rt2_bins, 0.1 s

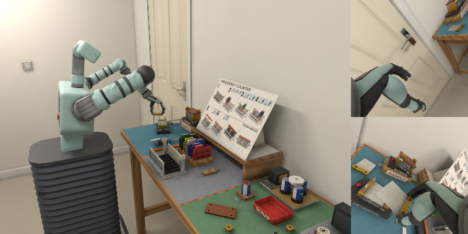R 491 -1 136, 0 -1 -100, 85 -53 0, 51, tips 13 6 105, 17 70 106, 3 70 105. L 504 527 194, 0 0 -100, -99 16 0, 66, tips 13 0 105, 18 -79 105, 3 -79 105. Base. Camera -32 -1484 658, 38 87 -33, 91 -41 -2

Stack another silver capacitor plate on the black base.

0 136 129 124 128 128 143 141 128 128 128 128 128 128 128 128 128 128 128 128 128 128 128 45 128 128 128 128 128 128 128 128 128 128 128 128
